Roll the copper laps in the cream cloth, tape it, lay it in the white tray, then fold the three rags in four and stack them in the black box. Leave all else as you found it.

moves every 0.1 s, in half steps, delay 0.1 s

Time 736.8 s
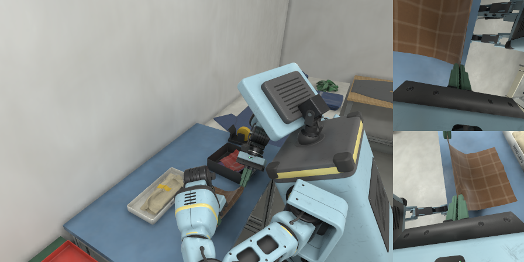C530 R545685450463574444416500554002e598620548 L517685406531595505581476447002e505644327

R500500500499502498500 L498500501
R497498503500504496500 L494498502499500498500
R491494508499508492500 L490494507
R480488513497514488500 L481490512497500497500
R473486518495518483500 L473486518496500495500
R472486521493522479500 L470484522496500495500
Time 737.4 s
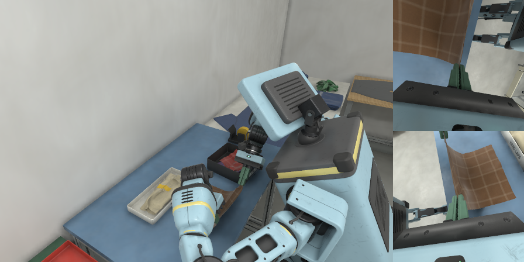C530 R543683452464575445420505560002e598619547 L514684407532595504581475447002e503644329

R471486523493524479500 L472486521497500497500
R472490521493524479500 L473490518498500496500
R475494517493526479500e496496495 L475494517498500496500e490490522
R478500514494526481500e494490492 L479498516
R479500516496526480500e493488490 L480500513497500499500
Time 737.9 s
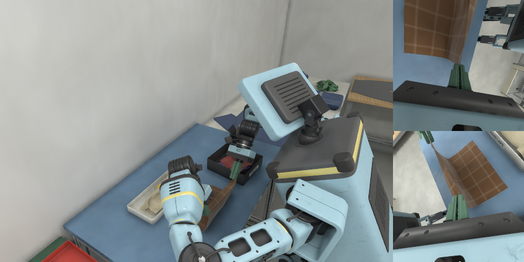C530 R536681457467579448438524575002e598619547 L507681413536593501580470448002e499642337

R479500516496526480500 L480500513497500497500
R480502515496526480500 L480500513
R480502515494526481500 L480500513499500498500
R480502515494526481500 L480502513498500496500
R480506515497526482500 L480504515
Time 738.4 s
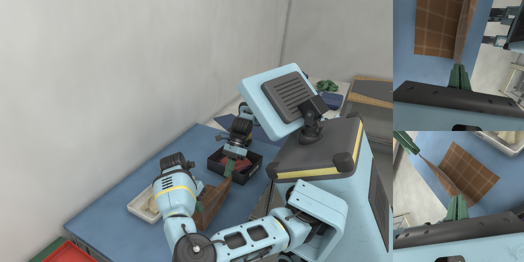C530 R530681461470582452464537586002e596617545 L501681416538592500579467448002e496642342

R478508514497528482500 L480508513497500497500
R478508514497528484500e488486483 L480510513497500497500
R480510515497528484500 L480512513498500496500
R480512515499530483500 L482512514498500496500
R480512513499530483500 L482512514
